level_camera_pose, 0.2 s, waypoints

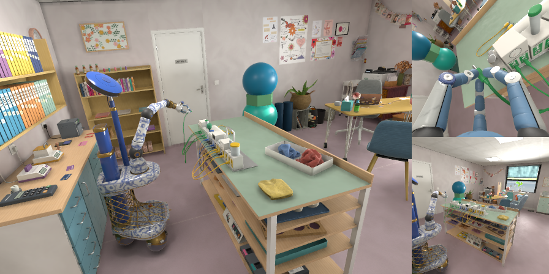R -214 547 2177, 83 47 29, -33 84 -43, 11, tips 0 -12 145, 13 6 145, -13 6 145. Base. Camera 1660, -3 36 93, 100 8 0
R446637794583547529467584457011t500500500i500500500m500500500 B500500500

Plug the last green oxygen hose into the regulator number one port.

R448651794580555522457579456000i490498495m510498495
